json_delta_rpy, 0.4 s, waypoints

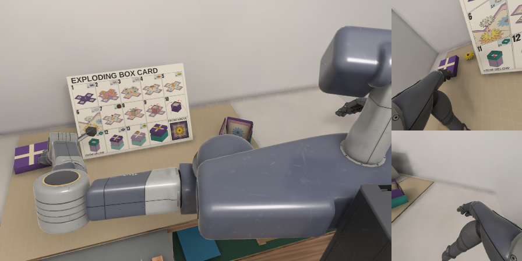R 534 -313 143, -9 49 -87, 99 17 0, 96, tips 15 -13 123, 21 106 124, 4 107 125, -13 107 121, -28 104 102. L 394 683 60, 5 -1 -100, -67 -74 -3, 96, tips 15 26 115, 21 -120 115, 4 -120 117, -12 -121 113, -28 -116 93. Camera -315 293 816, 77 -4 -64, -4 -100 2

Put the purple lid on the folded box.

{"right": {"position": {"x": 0.2, "y": 0.6, "z": 0.1}, "rotation": {"roll": 0.0, "pitch": 0.0, "yaw": 0.1}, "thumb": {"thumb_x": 0.1, "thumb_y": 0.0, "thumb_z": 0.1}, "index": {"index_x": -0.1, "index_y": -0.1, "index_z": 0.0}, "middle": {"middle_x": -0.1, "middle_y": -0.5, "middle_z": -0.3}, "ring": {"ring_x": 0.0, "ring_y": -0.2, "ring_z": 0.1}, "little": {"little_x": 0.0, "little_y": -0.1, "little_z": 0.1}}, "left": {"position": {"x": 33.7, "y": 46.2, "z": 9.6}, "rotation": {"roll": -2.0, "pitch": 0.6, "yaw": -20.4}, "thumb": {"thumb_x": 0.1, "thumb_y": -0.5, "thumb_z": -0.5}, "index": {"index_x": -0.1, "index_y": -0.2, "index_z": -0.1}, "middle": {"middle_x": -0.3, "middle_y": -0.3, "middle_z": -0.6}, "ring": {"ring_x": -0.1, "ring_y": -0.1, "ring_z": -0.3}, "little": {"little_x": 0.0, "little_y": -1.5, "little_z": -0.8}}}
